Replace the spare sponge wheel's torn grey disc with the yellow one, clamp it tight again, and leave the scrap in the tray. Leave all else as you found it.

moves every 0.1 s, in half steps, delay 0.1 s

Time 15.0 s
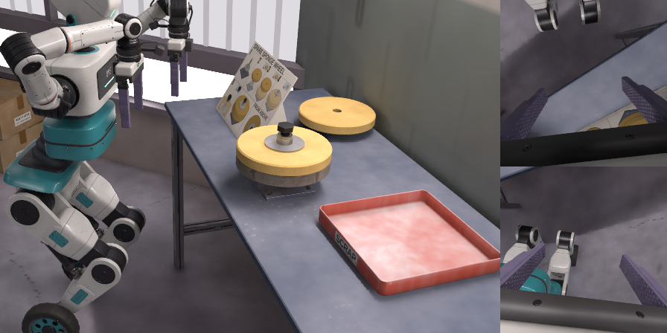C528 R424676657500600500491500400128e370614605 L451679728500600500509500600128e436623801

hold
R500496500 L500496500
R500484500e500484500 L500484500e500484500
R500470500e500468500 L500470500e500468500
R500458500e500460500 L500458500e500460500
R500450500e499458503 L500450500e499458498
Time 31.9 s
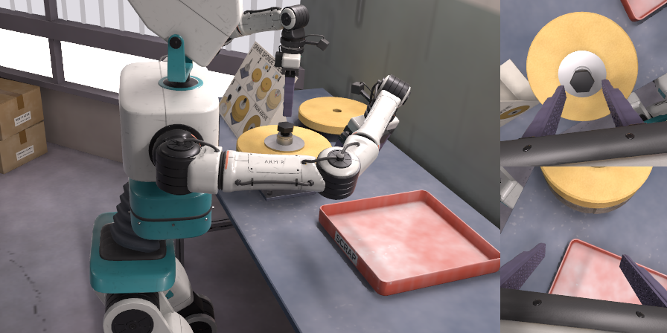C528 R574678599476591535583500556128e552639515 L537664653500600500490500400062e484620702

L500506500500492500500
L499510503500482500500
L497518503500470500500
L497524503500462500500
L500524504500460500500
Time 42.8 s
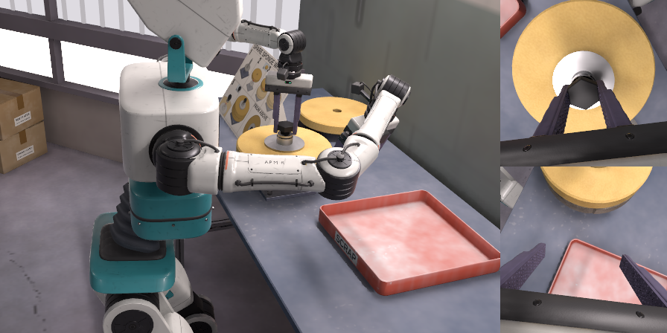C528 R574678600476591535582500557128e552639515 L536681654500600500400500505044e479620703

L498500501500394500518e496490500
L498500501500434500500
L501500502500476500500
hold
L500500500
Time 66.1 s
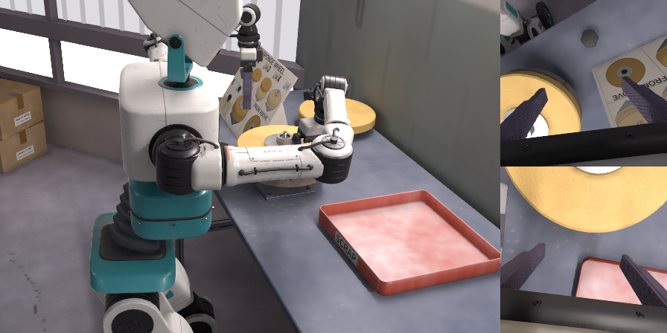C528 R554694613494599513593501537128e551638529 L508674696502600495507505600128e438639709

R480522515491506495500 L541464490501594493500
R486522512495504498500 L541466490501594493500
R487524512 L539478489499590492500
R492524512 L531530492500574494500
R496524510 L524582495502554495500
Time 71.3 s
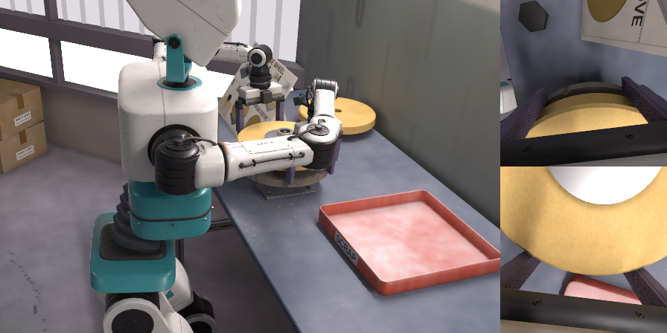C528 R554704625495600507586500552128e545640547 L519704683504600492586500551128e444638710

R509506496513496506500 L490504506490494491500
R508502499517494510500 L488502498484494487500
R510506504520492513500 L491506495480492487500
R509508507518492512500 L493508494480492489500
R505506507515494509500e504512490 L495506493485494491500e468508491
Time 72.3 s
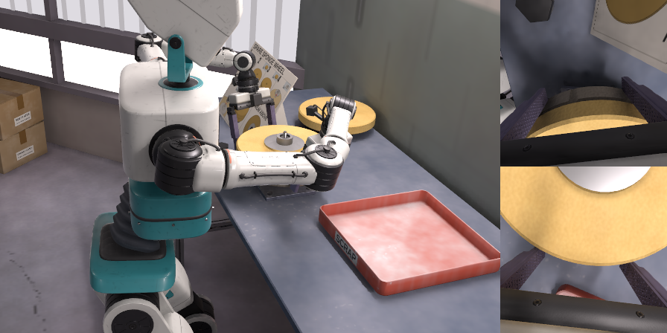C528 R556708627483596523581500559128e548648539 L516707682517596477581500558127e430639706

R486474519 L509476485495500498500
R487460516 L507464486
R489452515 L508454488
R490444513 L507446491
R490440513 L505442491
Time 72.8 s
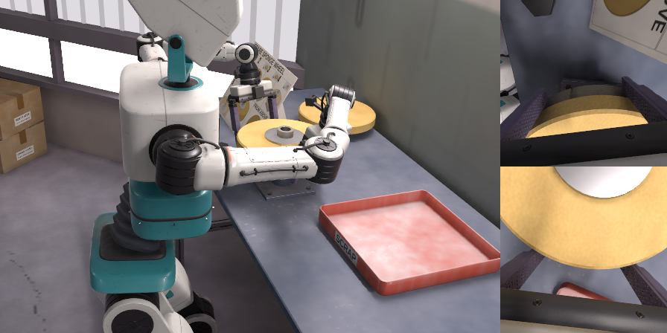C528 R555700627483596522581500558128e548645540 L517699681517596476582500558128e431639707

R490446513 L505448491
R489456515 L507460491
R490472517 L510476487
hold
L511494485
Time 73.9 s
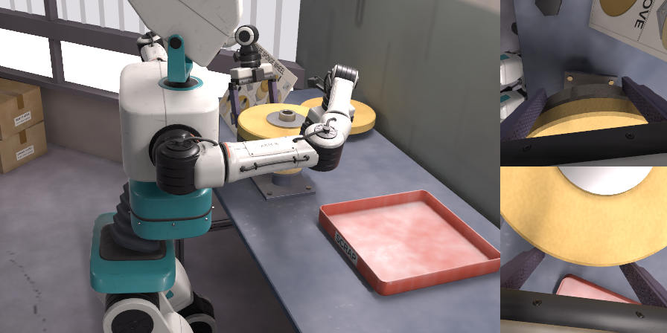C528 R556687626484596522581500558128e548637540 L516686682516596477581501559128e433639707

R486464523 L512466482
R483472522 L510474483
R480482521 L510484481
hold
hold
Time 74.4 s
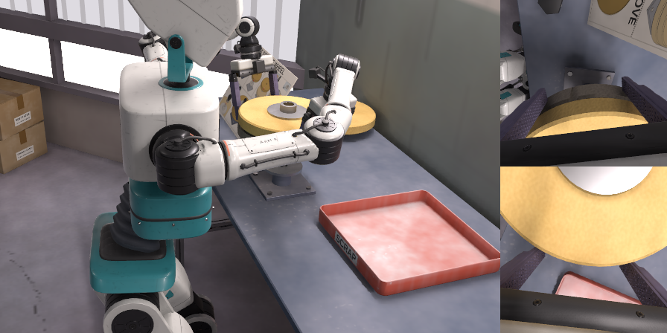C528 R557681626484596522581500558128e547634541 L517681682516596477581500559128e435638708

hold
R483472522 L510476483
R484454519 L511456480
R490450508 L520452470493504494500
R500458494509504505500 L533458459493506494500
R513472473509508505500 L552472440494508496500
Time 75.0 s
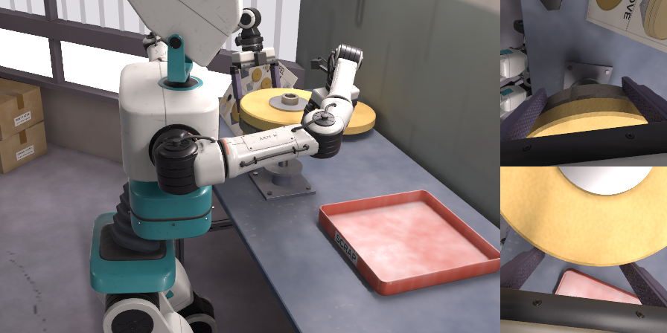C528 R558674625484596522581500558128e547630541 L518673680516596477581500558128e438637709

R523486456509508505500 L563488427494510496500
R528492452509508505500 L569496419493510494500
R528494452508508503500 L569496419493510494500
R528492452508508503500 L567494419493510494500e579478492
R528492452508508503500 L569494419493510494500e580482489
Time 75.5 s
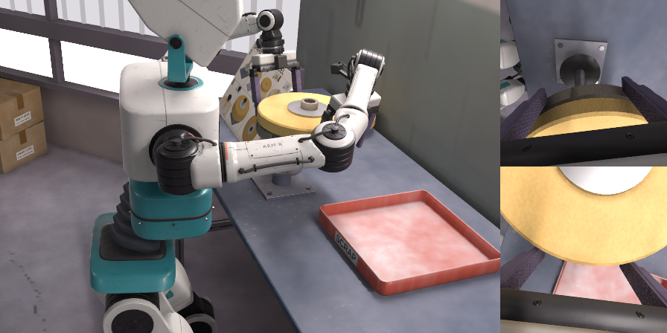C528 R569672607486596523585500552128e551630527 L533672666514596477585500553128e457634710

R528496452508510503500 L569496419493510494500e582488484
R530500451506508504500 L569502419491510495500e580486479
R531506453508508503500 L567506419491510495500
R529512454508508503500 L567510419493510494500
R530520456508508503500 L564520418493508494500
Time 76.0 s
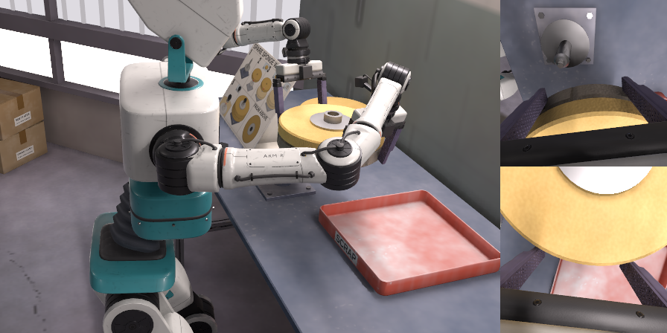C528 R581674588487596525589500546128e552632512 L550674649512596476589501546128e479629705

R529524458507508501500 L563524421491508495500
R529528458507508501500 L561528422491508495500
R529530460507506501500 L561530422491508495500
R529530460507506501500 L561530422491508495500
R530530462507508501500 L561530422491508495500
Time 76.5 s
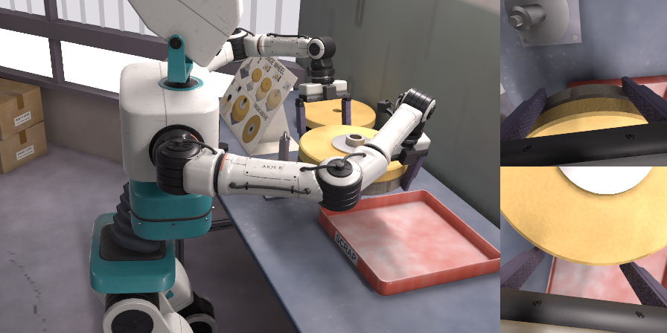C528 R592683570489596525592501540128e551637500 L565683633510596475592501540128e497631696

R529530460507506501500 L559528420491508495500e556510452
R531530459507506501500 L559528420493508494500e553508449
R532530461507506501500 L560528420493508494500e554512442
R532530461507506501500 L559530420491508495500
R529530465507506501500 L555530422491508495500
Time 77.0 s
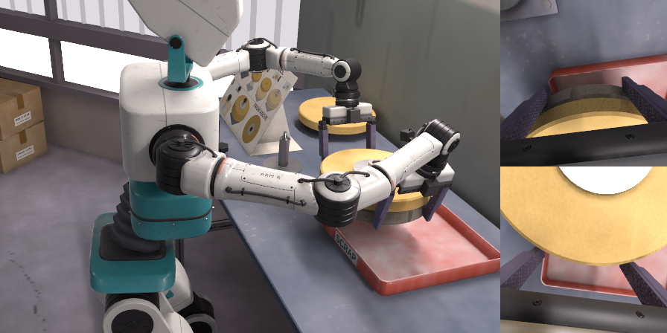C528 R603693553490596526594501533128e550641493 L580692618509596474594501534128e513633682

R526530468506506500500 L552530425493506494500
R523532476506504500500 L546532432494506496500
R518534486507504501500 L537534442492504497500
R514530497 L527530450
R508520503 L521520457491502495500
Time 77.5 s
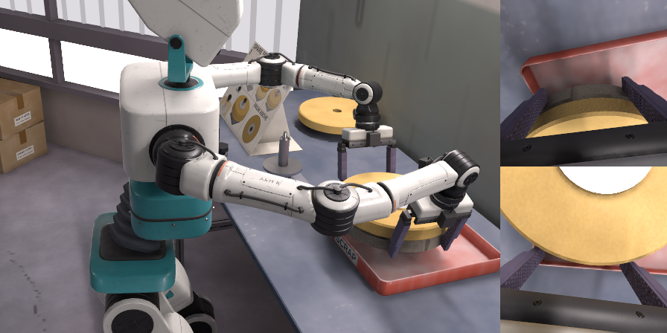C528 R611704541491596527596501528128e549644491 L592703607507596473596501529128e523639666

R501508513506500500500 L513506467
hold
hold
hold
hold
B502500501
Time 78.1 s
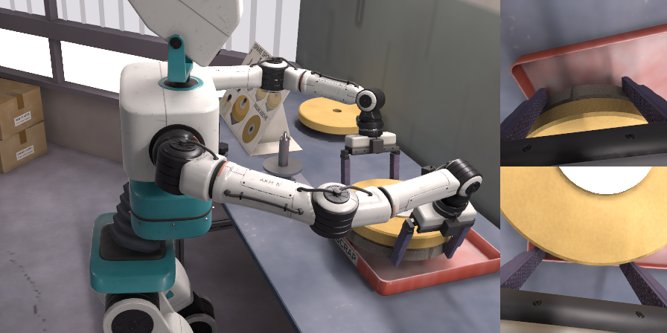C528 R612706539492596527596500528128e549646491 L593706605508596473596500528128e525641663

B504500503
B506500504
B508500505
B509500506
B509500506
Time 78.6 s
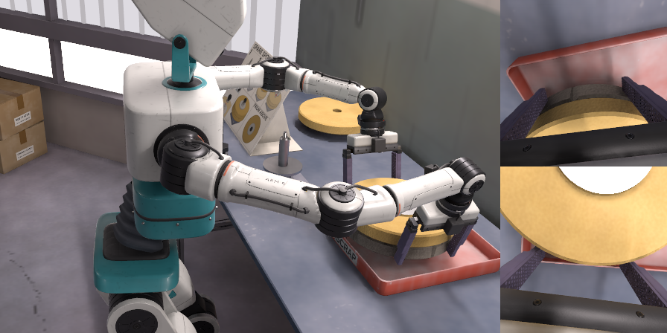C528 R615706541492596527596500529128e552646492 L596706607508596473596500529128e526641665

B509500506
B508500505
B506500504
B504500503
hold
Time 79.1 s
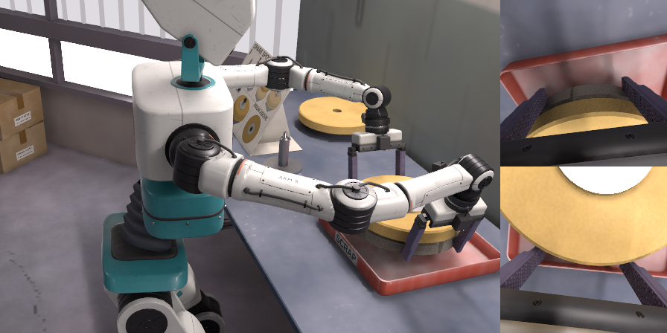C528 R620706545491596526595500531128e558646495 L599706611508596473595500531128e529641667

hold
hold
R496506532507496501500 L505506474494498496500
R499520541 L507520474494496496500
R496528543508496503500 L506526472492496497500
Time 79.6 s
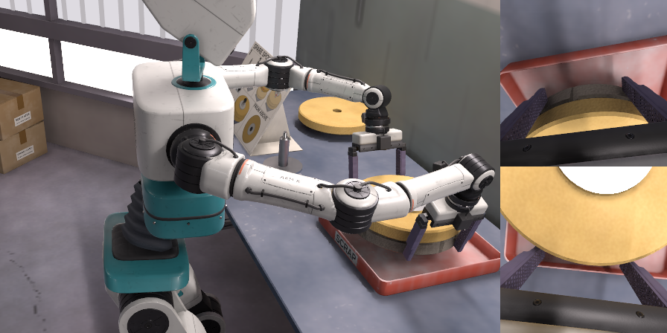C528 R621707546492596526595500531128e559646496 L600707611509596474595500532128e529641667

R493528542508496503500 L506528467
R490532541 L507530465
R490532539 L507528465
R489526537 L507522463
R489518537 L507516463
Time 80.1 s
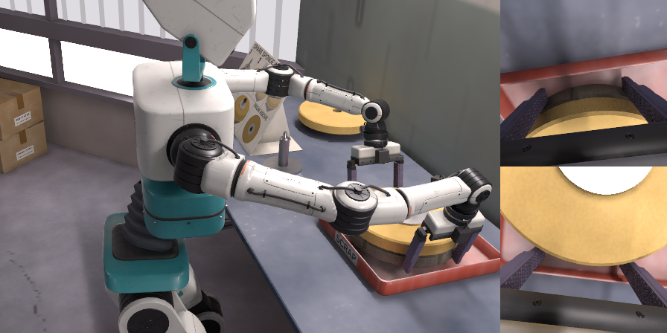C528 R622718547491596525594500533128e559650500 L600718612508596475594500533128e529647666

R487514538 L505512464
R488510539 L505508464
R488504539
hold
hold
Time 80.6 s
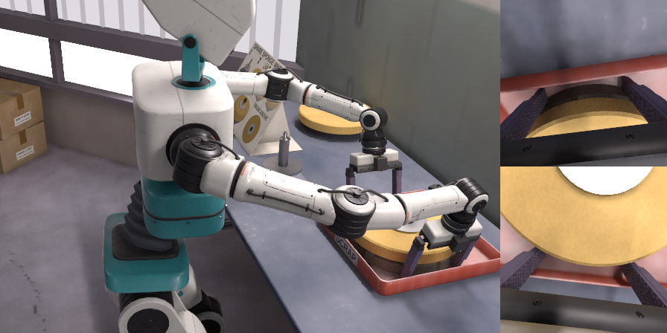C528 R622723547492597525594499533128e559653501 L600722612509596475594499533128e529649666

hold
R490494528 L502496473
R494494517 L498496484
R497492508 L494494496
R499486498 L493490503
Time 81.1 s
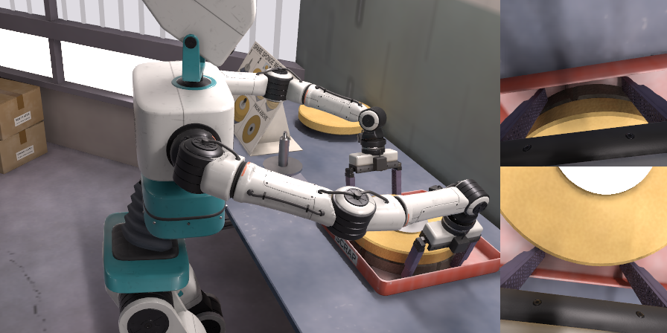C528 R622723547492596527594499533128e559653501 L600722612510596474594499534128e528650667

R504470488 L493474509496500500500e491484521
R504458483 L493462516
R504450488 L495452515
R503444490 L496448510
R502436495 L498438505
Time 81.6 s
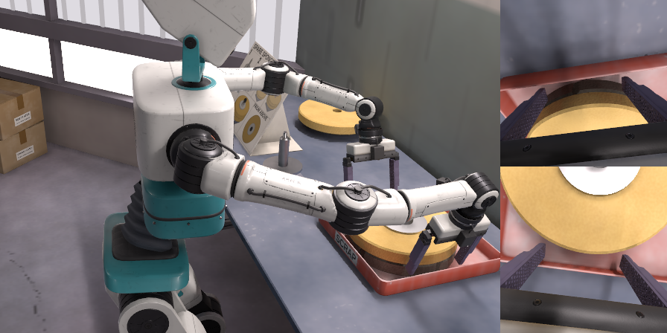C528 R623714545490595529594500534128e559649500 L598714615511595471594500534128e526646672

R499430507 L499434507503498501500
R493432537509508501500 L497450536514488498500
R490440571518516501500 L495474569528478495500e484456524
R485446592523520504500 L496492597537472491500
R485446603525524503500 L493500611544466491500
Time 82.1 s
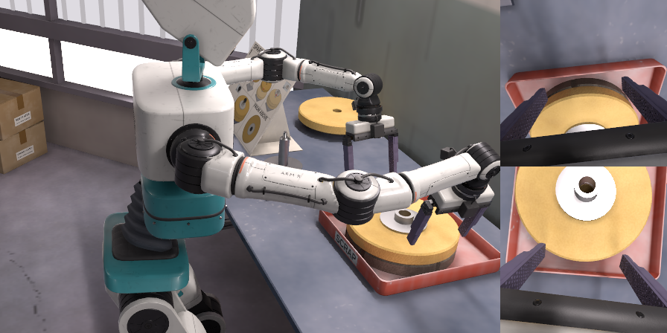C528 R622696552491593536596498528128e559643498 L597701623515597483591494542128e524636676

R484448606525524503500 L491504618546464492500
R484446606527524502500 L491502618546464492500
R487446607527524502500 L491502616546464490500e496480501
R487446602527522504500 L488500615546464490500e502484495
R487450596525520503500 L487496613547464488500e505492491
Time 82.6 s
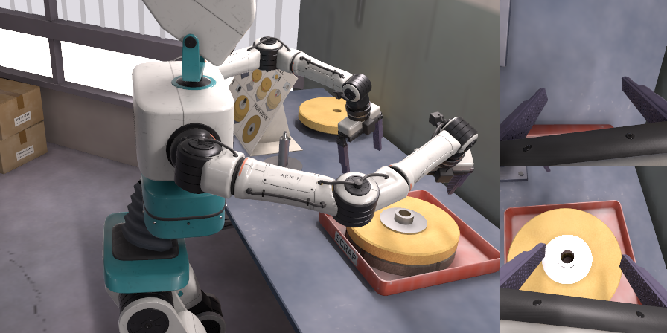C528 R618681581500582558600497504128e559644498 L595701655521593530571464561128e521630680

R490456582520518503500 L487496613546466486500e504500494
R493468557516514502500 L488496615546470481500e502508499
R495480536511508500500 L490494614547472477500e499512503
R498492516504504500500 L489494606546474475500e502518499
L488492600545474473500e508524493
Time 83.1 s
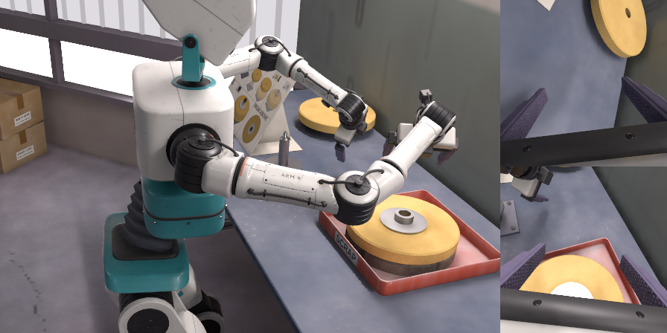C528 R615671600508571570599500489128e560645501 L591700687518566573543428555128e521630679

L489494601545478473500e508530493
L488496604543482472500e504536499
Re500500500 L487504596539486474500e502542499
L488510582536488477500
L493514559527492482500
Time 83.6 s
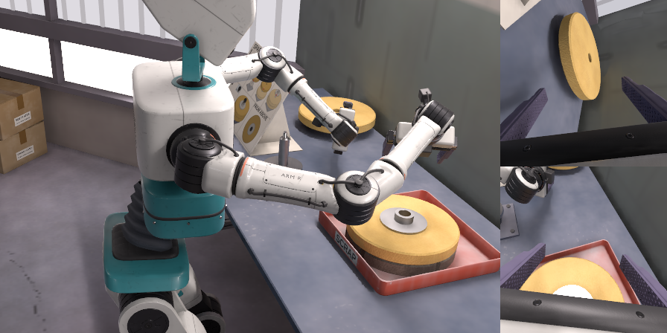C528 R615671601508571570599500488128e560645501 L587699715513526595512404525128e522639678

L495514536516496487500e496546500
R500500500 L497508519509500494500
hold
L500500500500500500500
hold
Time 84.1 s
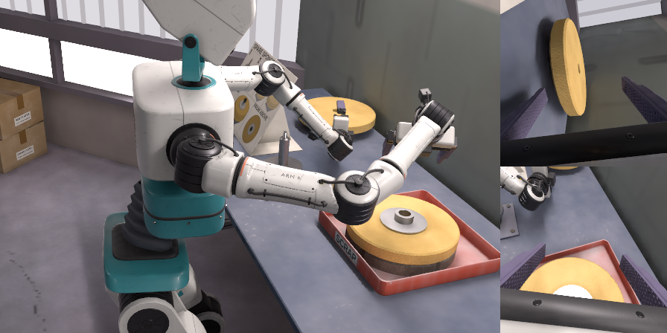C528 R615671601508571570599500488128e560645501 L586701724512510599501401510128e522648678

L501502502
L505506517
L508510536
L510512546
L508510546e487524512
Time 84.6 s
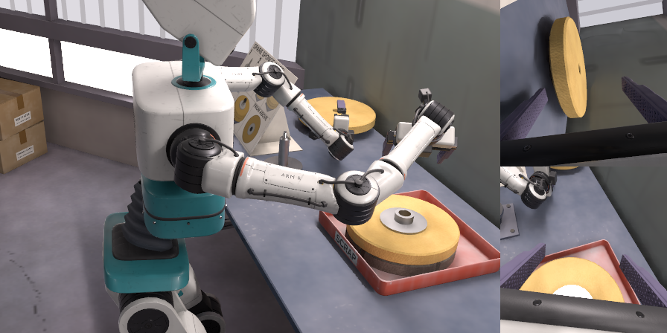C528 R615671601508571570599500488128e560645501 L587702728511510599501401510128e522650678

L506508543e486518512
L504506542
L506504541
L505506539
L505504539
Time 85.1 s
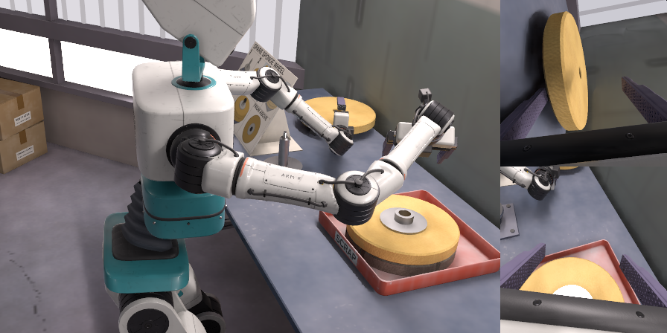C528 R615671601508571570599500488128e560645501 L589704741511510599501401510128e520654679

L505502539
L505504535
L505504528500500500472
L502502514
L499500503498502501460
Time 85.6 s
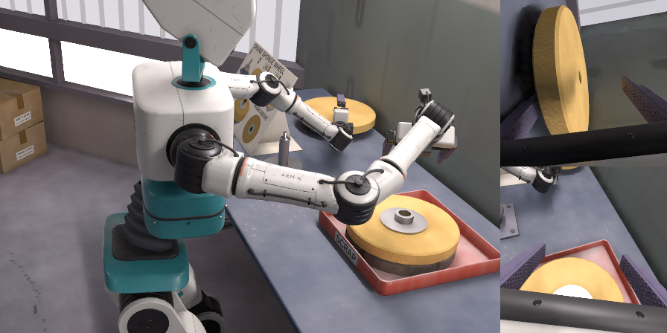C528 R615671601508571570599500488128e560645501 L590705751511510599501401510128e520658678

L497500497500502500460
L497498497500500500460
L499500496500500500460
L499498496500500500460
L498500494500500500460
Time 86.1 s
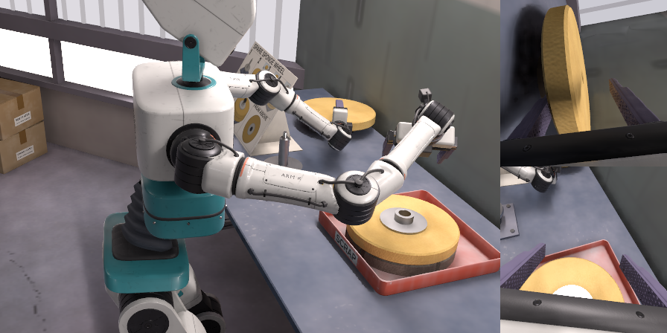C528 R615671601508571570599500488128e560645501 L589706750511511599501401511075e519657679

L499500496500500500473
L497498499
hold
hold
hold
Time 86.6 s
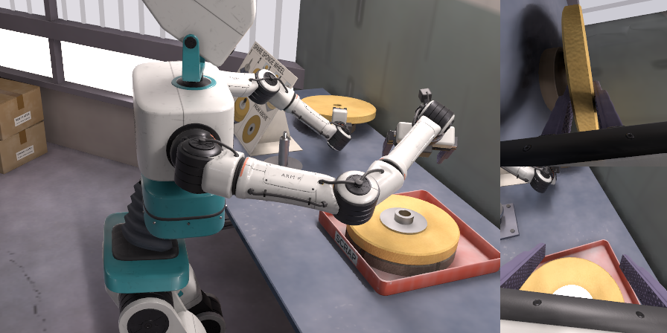C528 R615671601508571570599500488128e560645501 L589706750512511599502401511030e518656680

L494490491504498499490
L489484483506498498490
L487480479506500498493
L488478477504502500500
L495476467504502500500
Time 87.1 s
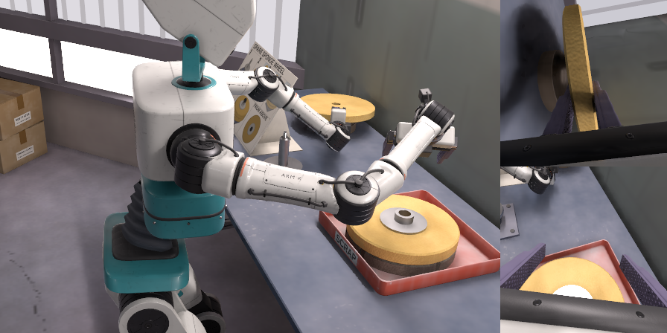C528 R615671601508571570599500488128e560645501 L587703747511509599500400509028e518654682

L503474458504502500504
L512470444504504499500
L514464432504506499500
L515460425506508498500
L516458422506508500500
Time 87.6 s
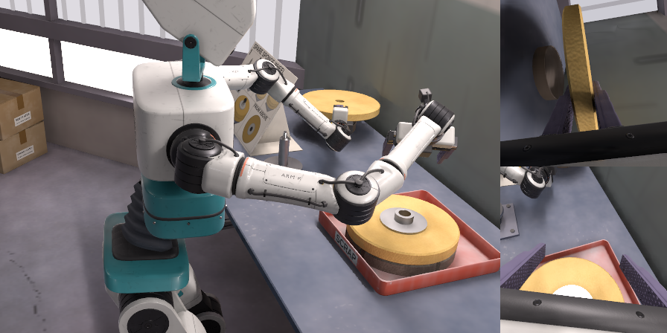C528 R615671601508571570599500488128e560645501 L588695733515507599501400507029e518649683

L518458422504506500500e521476477
L518458422504506499500e522476474
L516458422506508498500e520480475
L514460423504508500500
L515462425504510500500
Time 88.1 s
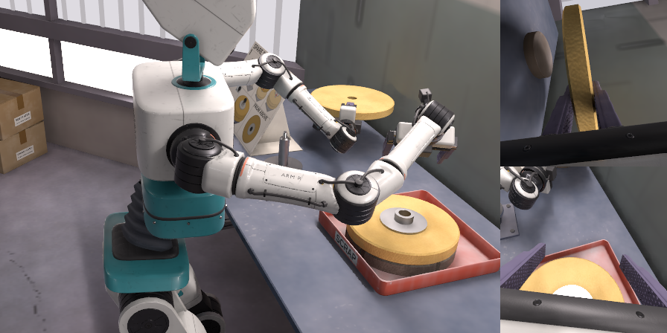C528 R615671601508571570599500488128e560645501 L593684711522503597500400503029e523643678

L515464425504512499500
L511470426504514499500
L510474427504516499500e510482483
L507478431504518499500e507478484
L504482436502520499500
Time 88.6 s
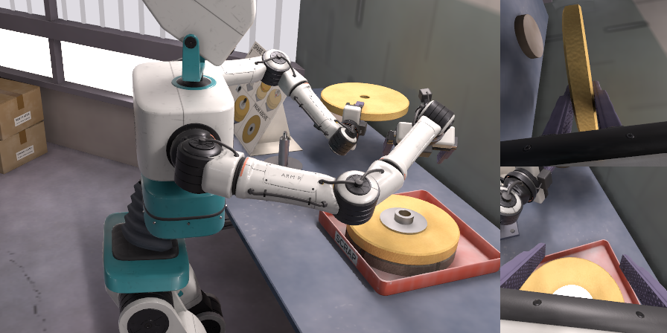C528 R615671601508571570599500488128e560645501 L597675691534501594500400501029e526638673

L504486440502522499500
L503488443501524497500
L502492445501526497500
L502492447502526499500
L503492449502524499500
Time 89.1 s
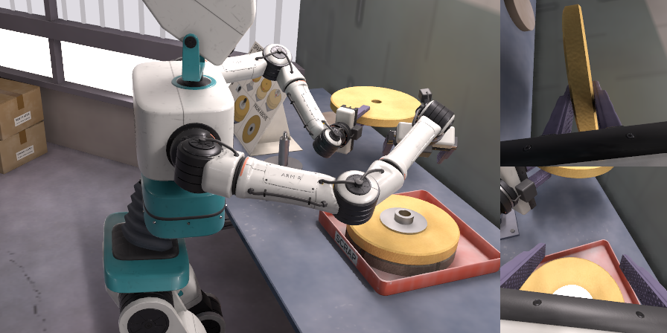C528 R615671601508571570599500488128e560645501 L598672673555501584500400501029e526634672

L503492449502524499500e500482496
L505492448502524499500
L506490450502524499500
L507490452499526498500
L507492452499526498500
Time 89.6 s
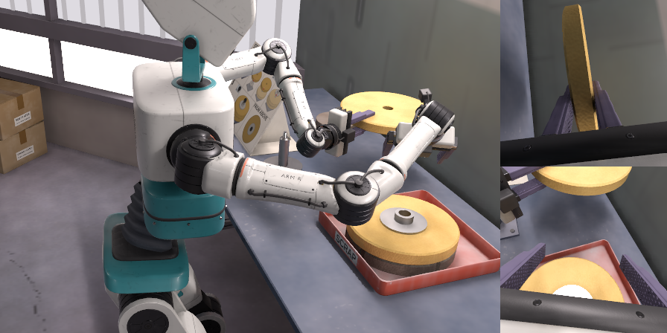C528 R615671601508571570599500488128e560645501 L599670659573501568500400500029e526630672

L507494454502524499500
L509492458502522499500
L507492465501518497500e499486498
L504494473501514497500
L503498480502510499500
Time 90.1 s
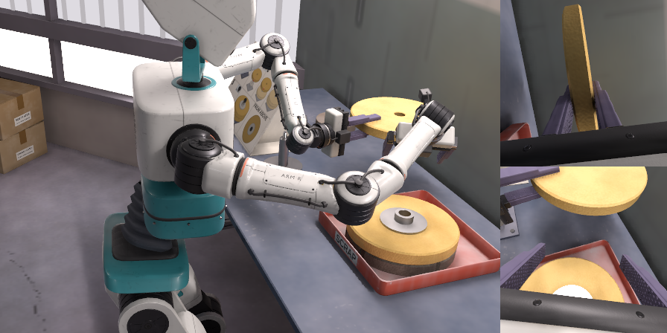C528 R615671601508571570599500488128e560645501 L601668647587500550500400501029e524626674

L504496488501506497500
hold
hold
hold
B498500501
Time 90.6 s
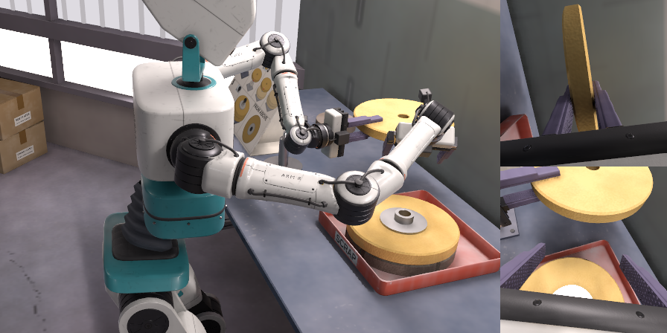C528 R615671601508571570599500488128e560645501 L602668644589500545500400500029e524626673

B490500502
B479500505
B467500507
B457500509
B449499511
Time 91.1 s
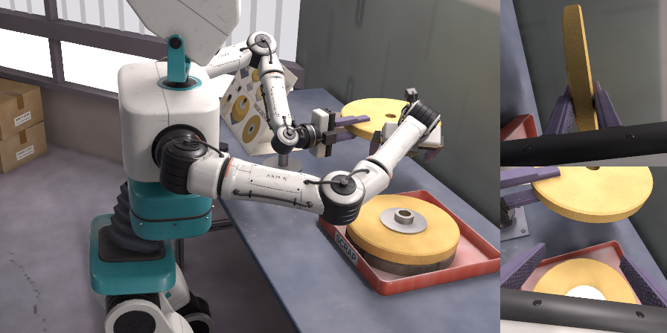C528 R604671601507571570600500490128e553645501 L590668644588500547500400500029e515626672

B443499512
B439499513
B436499514
B436499514
B437500513
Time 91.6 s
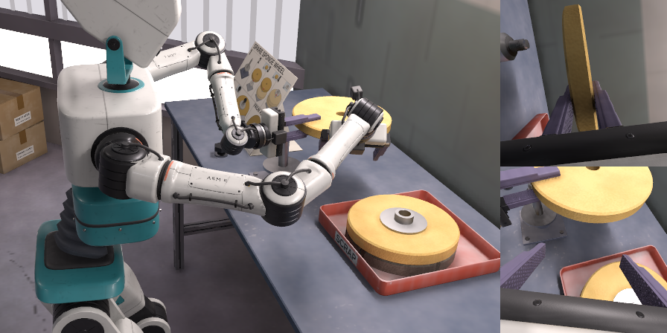C528 R570671600503571571600500495128e525645498 L554668643586500551500400500029e479626667

B441500512
B447499512
B454499510
B463500508
B473500506
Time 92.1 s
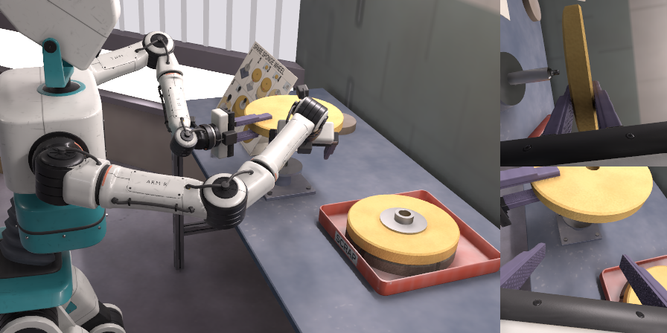C528 R539671598501571571600500499128e498645494 L521668640584500555500400500029e444626661

B483500504
hold
hold
hold
hold
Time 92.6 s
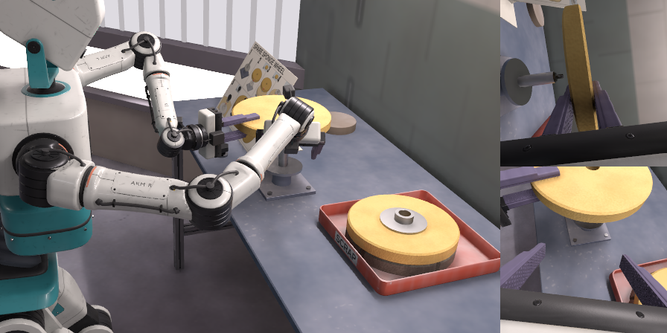C528 R534671598500571571600500500128e491645492 L515668639583500556500400500029e435626659

hold
hold
hold
L507508508
L514518514
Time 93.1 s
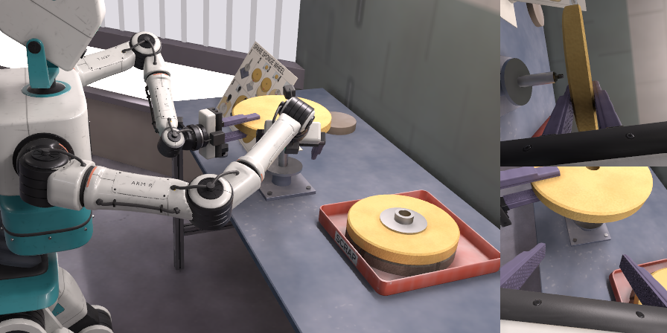C528 R534671598500571571600500500128e491645492 L515668639583500555500400500029e435626659

L516524517
L514524514e497524510
L508526510e497536510
L504526505e499532507
L500526500e505522496
